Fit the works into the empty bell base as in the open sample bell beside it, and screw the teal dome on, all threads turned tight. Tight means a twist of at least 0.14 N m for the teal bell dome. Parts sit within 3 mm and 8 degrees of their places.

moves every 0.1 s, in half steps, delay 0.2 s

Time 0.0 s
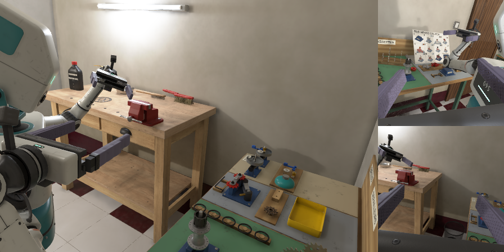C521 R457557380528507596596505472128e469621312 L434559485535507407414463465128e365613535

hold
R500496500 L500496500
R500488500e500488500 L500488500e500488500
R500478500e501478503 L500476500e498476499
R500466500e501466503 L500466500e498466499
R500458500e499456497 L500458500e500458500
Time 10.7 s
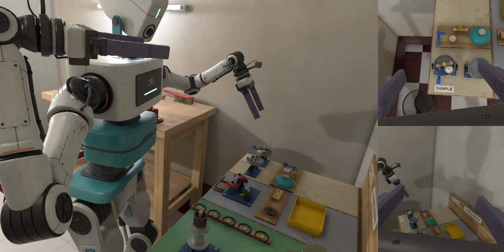C521 R483511391587507549548505413128e444575334 L589586525549585480461500408128e510570581

L499500502 B500500469
B500500475
R501500503 B500500482
L499500502 B500500489
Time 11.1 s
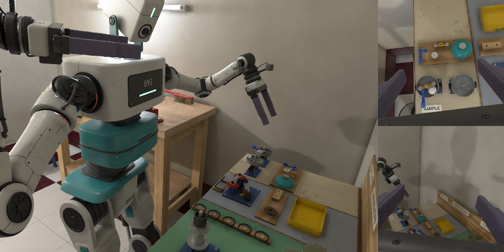C521 R474511386592507538538505407128e428575334 L595586506546585474451500413128e523570572

R502500501
hold
hold
hold
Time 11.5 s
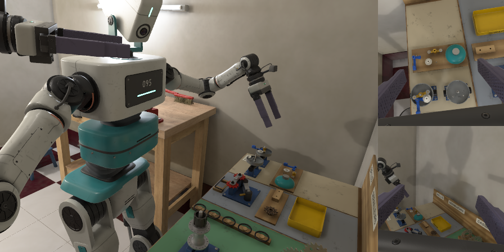C521 R471511385594507534534505406128e423575335 L596586500545585472447500415128e527570569

L504504501500500500489
L520520510
L539538520500500500469
L556552527
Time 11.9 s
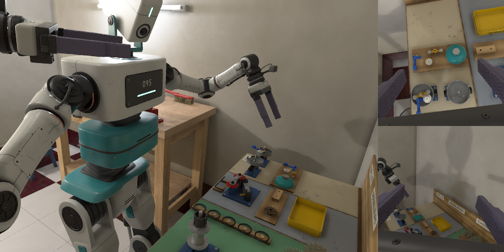C521 R471511385594507535534505406128e423575335 L597586501545585472447500415128e527570569

L565560531500500500476
L565564531
L561568531501500498476
L557574530501500498500
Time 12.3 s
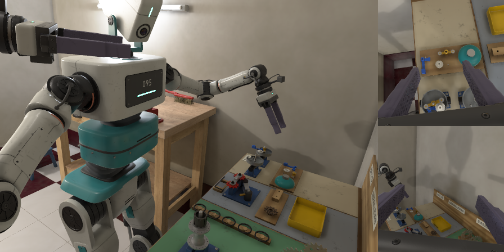C521 R471511385594507535534505406128e423575335 L609598507545585472447500415074e526572569

L550578525500500500482
L540584518
L531588515501500498500
L523588512
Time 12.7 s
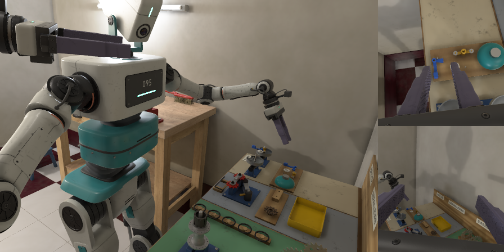C521 R471511385594507535534505406128e423575335 L621615513544585472447499415036e526577566

L517582507
L509566504e493528484
L504546501501500498497
L500522500500500500497
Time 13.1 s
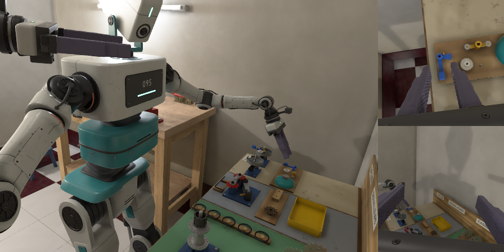C521 R471511385594507535534505406128e423575335 L625633515544585472447500415036e526583562

L500506500500500500500
hold
hold
hold
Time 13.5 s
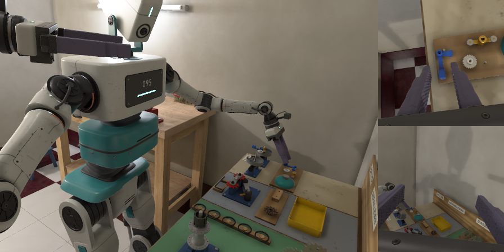C521 R471511385594507535534505406128e423575335 L626638515545585472447500415034e525586561

hold
L500510500500500500491
L500520500500500500487
L500520500
L500514500
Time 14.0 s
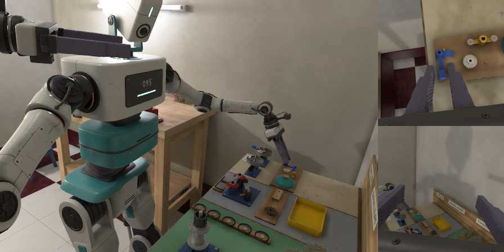C521 R471511385594507535534505406128e423575335 L625639515545585472447500415020e525586560

hold
hold
L500500500500500500487
hold
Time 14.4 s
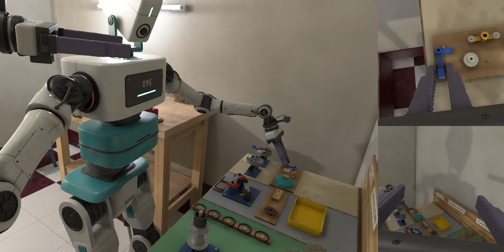C521 R471511385594507535534505406128e423575335 L625641515545585472447500415020e525587560

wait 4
L500492500
L500480500
L500456500
L500436500
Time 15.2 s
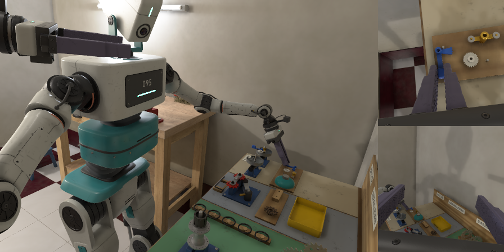C521 R471511385594507535534505406128e423575335 L625641515545585472447500415012e525587560

L490418498
L475414498
L448430494
L424454491e462476551
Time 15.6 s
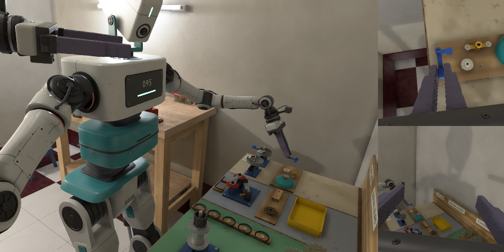C521 R471511385594507535534505406128e423575335 L625628515545585472447500415012e526582563

L409478489e449474557
L403494489499500502500e444466557
L403502489e446458554
L404504487e447480541
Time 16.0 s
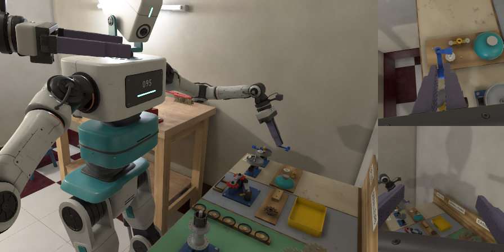C521 R471511385594507535534505406128e423575335 L610617513546585472447501415012e518576573

L402502486499500502500e442514526
L403504489e438538514
L414516493
L431532496
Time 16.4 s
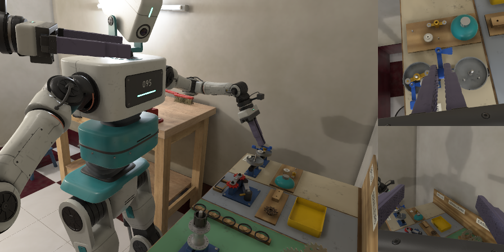C521 R471511385594507535534505406128e423575335 L589617510545585472447500415012e506573582

L458540496
L486542498
L498528499
hold
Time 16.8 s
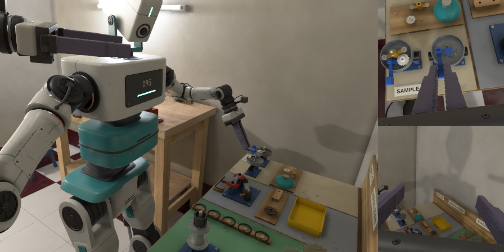C521 R471511385594507535534505406128e423575335 L574622509545585472447500415012e495581583

L499502502500498500500
hold
hold
L501502498
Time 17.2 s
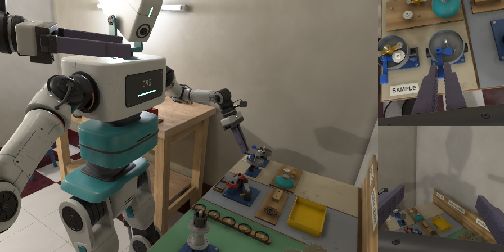C521 R471511385594507535534505406128e423575335 L574626509545585472448500415012e493582583

L501506498
L503510499
L500512500
L500514500
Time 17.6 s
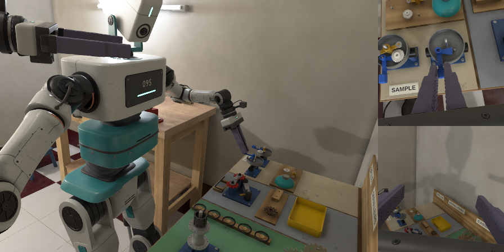C521 R471511385594507535534505406128e423575335 L574627509545585472448500415012e494582582

L500514500
L500510500
hold
hold
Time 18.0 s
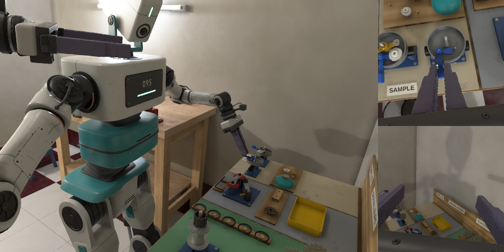C521 R471511385594507535534505406128e423575335 L574629509545585472448500415012e493583582

L500502500500500500510
hold
hold
L500500500
hold
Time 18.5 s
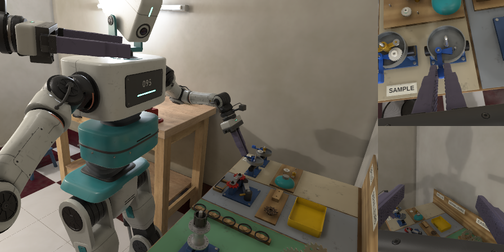C521 R471511385594507535534505406128e423575335 L574630509546584472448500415014e492584582

hold
hold
hold
L502470501
L510442497
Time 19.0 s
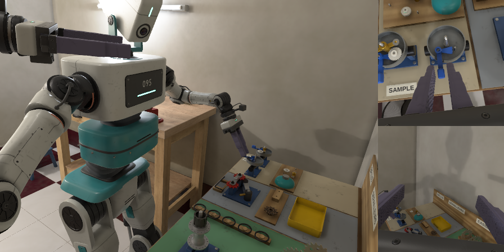C521 R471511385594507535534505406128e423575335 L574630509545585472448500415022e492584582

L539446490500492500500
L570466487500482500504
L582482488500476500500
L581494492500474500500e570506459
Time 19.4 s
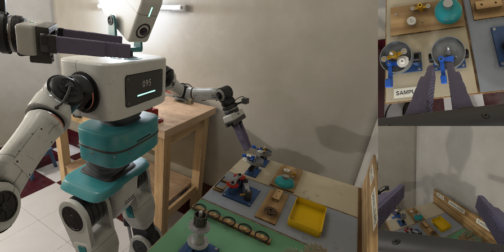C521 R471511385594507535534505406128e423575335 L577621508546584473450500413022e499580582

L582500490498472499506e558544442
L590510487499470497500e559556424
L597518485499466497503
L596528482501464498500
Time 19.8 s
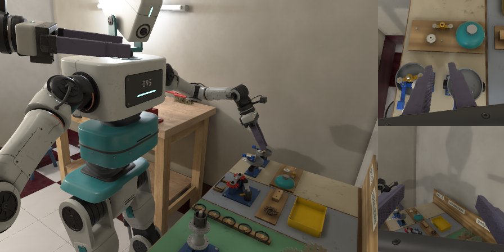C521 R471511385594507534534505406128e423575335 L595619506550585483468500405028e515580574

L588542484501466498500
L574556489499470497500
L554564494499476497500
L529560497501486498500
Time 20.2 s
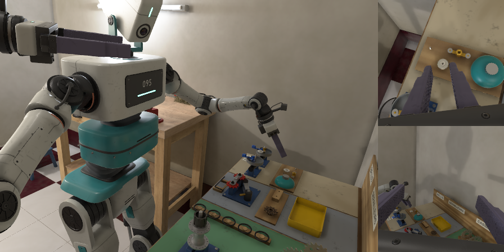C521 R471511385594507534534505406128e423575335 L616625503553585496493500400031e527589555

L510546497501492498500
L500526500
hold
hold
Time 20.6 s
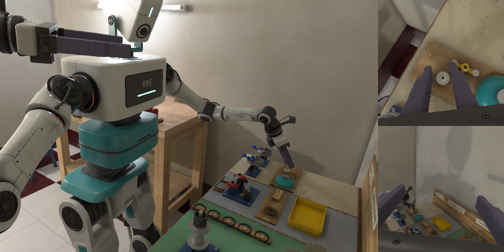C521 R471511385594507534534505406128e423575335 L623636502554584503505500400031e530593546

hold
L500508500501500498493
L500514500501500498489
L500514500
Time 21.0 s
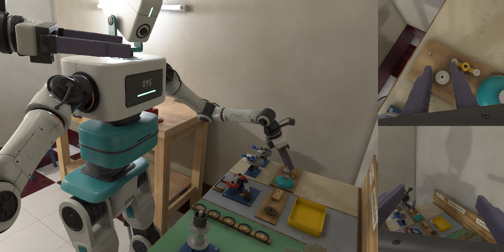C521 R471511385594507535534505406128e423575335 L623637502554584503506500400031e529593546

L500510500
hold
hold
L498502499499500502487
